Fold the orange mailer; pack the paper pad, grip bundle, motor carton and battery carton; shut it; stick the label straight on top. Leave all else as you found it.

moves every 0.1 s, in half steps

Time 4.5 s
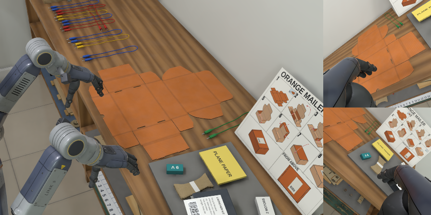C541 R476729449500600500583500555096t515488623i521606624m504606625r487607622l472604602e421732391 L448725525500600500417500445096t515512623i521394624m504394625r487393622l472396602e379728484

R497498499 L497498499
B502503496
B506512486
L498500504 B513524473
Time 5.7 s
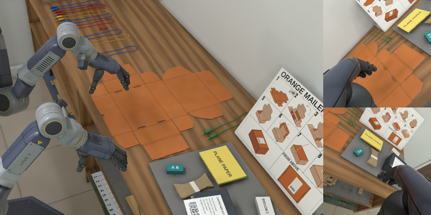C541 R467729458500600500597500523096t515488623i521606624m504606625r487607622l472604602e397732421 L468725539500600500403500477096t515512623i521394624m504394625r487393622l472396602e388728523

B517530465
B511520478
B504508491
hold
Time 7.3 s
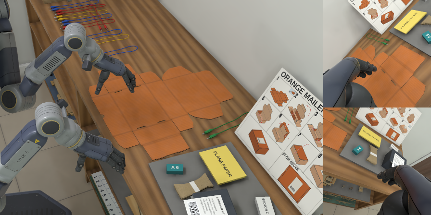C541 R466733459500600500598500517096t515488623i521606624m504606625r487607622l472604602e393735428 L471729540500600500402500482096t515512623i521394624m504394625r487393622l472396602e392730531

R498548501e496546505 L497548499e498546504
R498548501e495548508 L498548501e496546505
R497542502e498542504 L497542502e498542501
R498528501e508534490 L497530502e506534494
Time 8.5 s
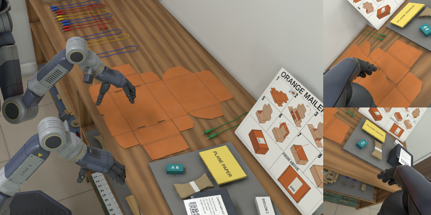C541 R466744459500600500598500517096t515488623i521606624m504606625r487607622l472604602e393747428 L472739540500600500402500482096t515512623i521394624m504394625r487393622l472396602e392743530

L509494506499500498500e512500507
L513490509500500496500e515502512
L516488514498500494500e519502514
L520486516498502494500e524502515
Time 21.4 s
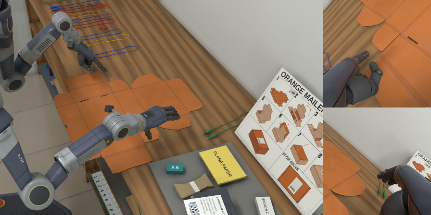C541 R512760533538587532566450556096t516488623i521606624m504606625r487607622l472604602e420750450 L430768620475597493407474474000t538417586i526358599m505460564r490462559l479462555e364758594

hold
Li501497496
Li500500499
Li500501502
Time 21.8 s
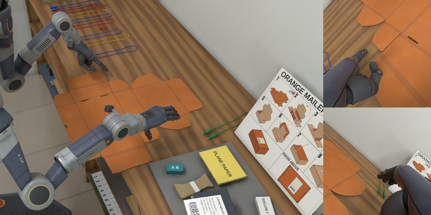C541 R512760533538587532566450556096t516488623i521606624m504606625r487607622l472604602e420750450 L430768621475597493407474474000t538417586i527355595m505460564r490462559l479462555e364758594

Li500502502
B493498500
B479494499
R492494495 B465490498
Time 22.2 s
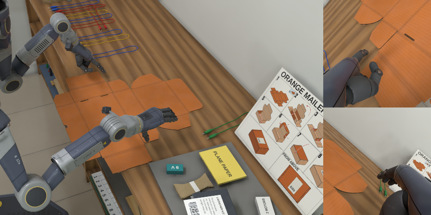C541 R507761531537587532566451556096t516488623i521606624m504606625r487607622l472604602e417750449 L426769618474596493407473474000t538417586i527356596m505460564r490462559l479462555e360758592

B459488498
B463488499
B475492499
B490497500
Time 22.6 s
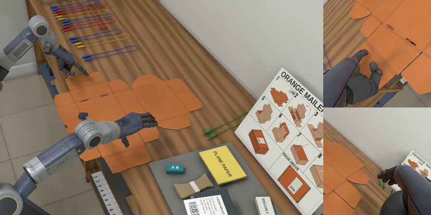C541 R492759522539586532566449556096t516488623i521606624m504606625r487607622l472604602e402750441 L411767610476597494407475474000t538417586i527356596m505460564r490462559l479462555e346758585

hold
hold
hold
hold
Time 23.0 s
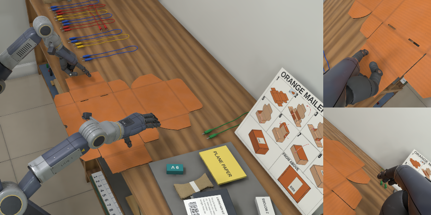C541 R494760523538587532566450556096t516488623i521606624m504606625r487607622l472604602e402750441 L414768611475596493407474475000t538417586i527356596m505460564r490462559l479462555e347758585

hold
hold
hold
hold
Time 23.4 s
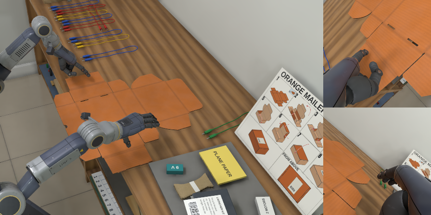C541 R494760523538587532566450556096t516488623i521606624m504606625r487607622l472604602e402750441 L413768611475597493407474474000t538417586i527356596m505460564r490462559l479462555e346758585

hold
hold
hold
hold
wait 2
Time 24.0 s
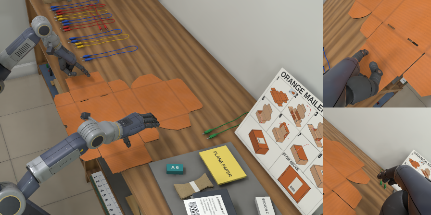C541 R494760523538587532566450556096t516488623i521606624m504606625r487607622l472604602e402750441 L413768611475597493407474474000t538417586i527356596m505460564r490462559l479462555e346758585

hold
R536504522498500501500 L531504518501504497500
R565508546496500505500 L564510540501508494500
R536508555494498506500 L578514547501510494500
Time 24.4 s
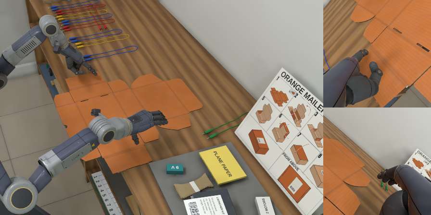C541 R502761529536588530567453557096t515488623i521606624m504606625r487607622l472604602e411746444 L422769617476597495405476478000t538417586i527356596m505460564r490462559l479462555e348756592

R482508550494496506500 L575514547502512492500
R433508541494496506500 L558510539500516488500
R407506536494494506500 L541508533500520486500
R398508537494494506500 L530508528499524484500
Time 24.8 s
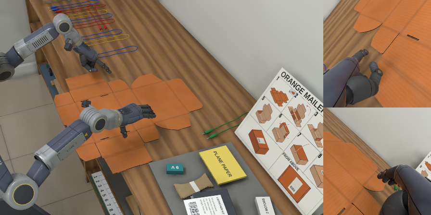C541 R487763538530591528567459562096t515488623i521606624m504606625r487607622l472604602e409748448 L434772625483599497402483491000t538417586i527356596m505460564r490462559l479462555e353752601

R401510538493494507500e466522514 L527510528498526482500
R401510538493494507500e471518514 L527510528497526481500
R402510537493494507500e472518516 L525510527498526482500
R401510538493494507500e473516517 L523510525498526482500
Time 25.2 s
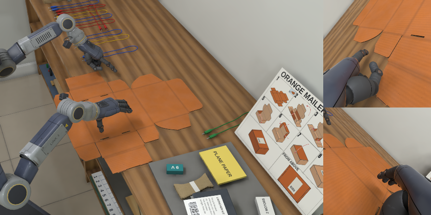C541 R465766547524594524566466566096t515488623i521606624m504606625r487607622l472604602e401753452 L441775632495600497401496511000t538417586i527356596m505460564r490462559l479462555e354750605

R400510536493494507500e477512520 L523510525498528482500
R401510535493494507500 L525510527498528482500
R412512533494494506500 L525510527498526482500
R445522521 L525510527496526483500
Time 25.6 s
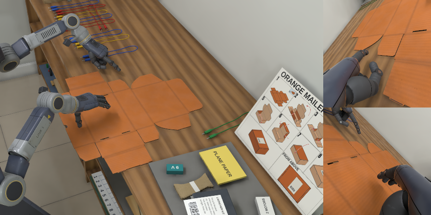C541 R446769555519596521565472571096t515488623i521606624m504606625r487607622l472604602e396756456 L447777638507600494405509531000t538417586i527356596m505460564r490462559l479462555e357746610

R480534506 L525510527496526483500
R498540497 L525510527498526482500
R501536497 L524510523499526484500
R499524498 L523514506497524485500
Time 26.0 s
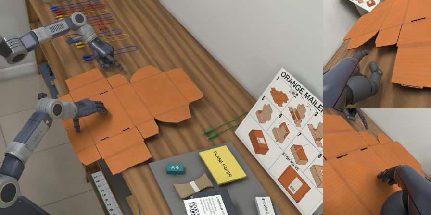C541 R445777555519596520565472571096t516488623i521606624m504606625r487607622l472604602e391758456 L453780643518598489415521549000t538417586i527356596m505460564r490462559l479462555e364740615

R499508498500500500500t499499500 L525520491495524489500
L524524485494524490500
L524522482495520492500
L530512473498512494500
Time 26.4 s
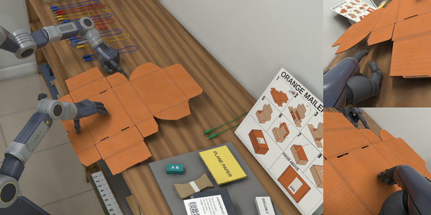C541 R445777555519596520565473571096t515488623i521606624m504606625r487607622l472604602e390758456 L459785639522596482426529560000t538417586i527356596m505460564r490462559l479462555e374735618

L539502465
L543498463
L542498461
L543498463e523494495
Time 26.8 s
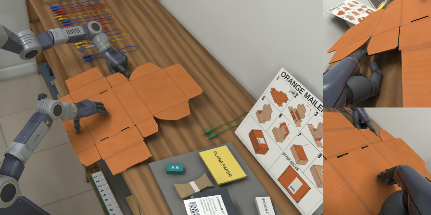C541 R445777555519596520565473571096t515488623i521606624m504606625r487607622l472604602e390758456 L469786631522596482426529561000t538417586i527356596m505460564r490462559l479462555e379734615

Rt499500499 L543498463
L540498462t498501500
R499498498498500501500 L537498465t497501499
R501496497488500510500 L521496477499500498500t498503501i499500501
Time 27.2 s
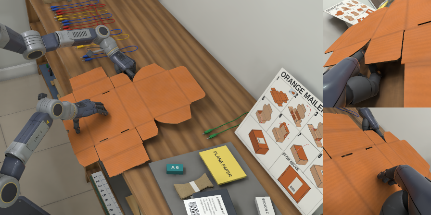C541 R445777555517597518566475571096t515488622i521606624m504607625r487607622l472604602e391758456 L478785624522596482426529561000t536417585i527357597m505460564r490462559l479462555e384733613

R503490501480500520500t501502501 L502494489t499505502
R502488503475500523500t501500501 Lt499501500
R501490502475500523500 L496496498t499499498i500499498
R500500500481500519500t500499500 Lt496496494i501496494
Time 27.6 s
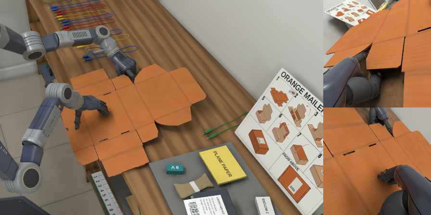C541 R445774555502600502568498573096t515488623i521606624m504607625r487607622l472604602e407751462 L477785624523596481426529561000t535419584i526358599m505460564r490462559l479462555e384734613

R499512498489500512500 Lt498497497i502496494
R498520497493500507500 Lt501498501i503495494
R498524497493500507500m500498502e511492502 Lt503500504
Lt504500504i503495494
